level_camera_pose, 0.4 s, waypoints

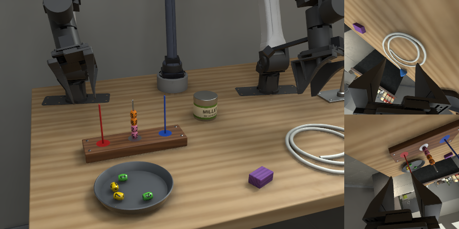R -207 354 806, 29 74 -61, 95 -16 26, 47. L 329 367 865, 4 84 -53, 68 37 63, 75. Camera 1277, 0 45 89, 100 1 0
R448589451529574439595484526047 L582592466504584447568537563075

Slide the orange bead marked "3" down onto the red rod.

R471590459539555426587504549036
